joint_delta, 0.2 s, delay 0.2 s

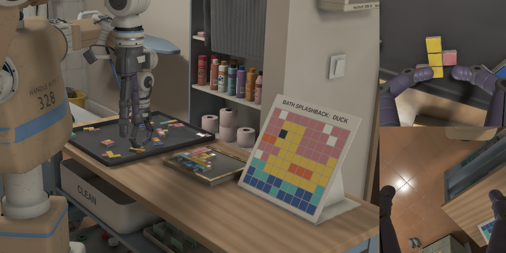R joints 154 29 -126 108 -77 50 66, 336 -268 357, 0 0 -100, 0 100 0, 126, tips 0 -74 146, 0 74 147. L joints 91 80 -114 118 -69 -11 12, 251 457 23, 0 0 -100, 41 91 0, 22, tips 0 19 130, 0 -19 131. Torso joints 523. Base. Camera 510 -1300 688, -5 95 -32, 100 6 1

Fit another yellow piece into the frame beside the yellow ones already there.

R501500501501500500501500i500500500 L490498496496515493494501t500500500i500500500
